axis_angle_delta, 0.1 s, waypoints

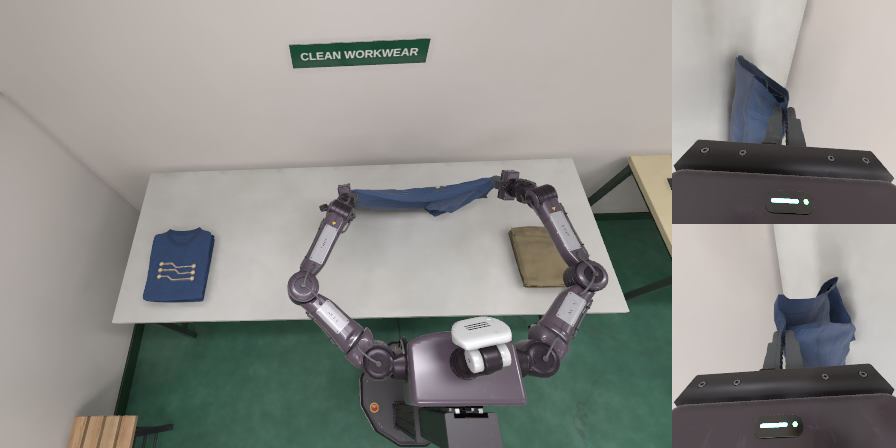R 777 -308 305, 70 14 -70, -71 5 -70, 4. L 735 300 305, 71 -5 -70, 70 15 70, 4. Base. Camera -15 298 1554, 44 4 -90, -1 -100 -4

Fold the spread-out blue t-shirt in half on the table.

right position: -0.4 0.0 -0.3; rotation: 0.08 -1.00 0.02 0.1; gripper: 0.5
left position: -0.3 0.0 -0.3; rotation: -0.03 0.95 -0.32 0.7; gripper: 0.5
base: 0.0 0.0 0.0
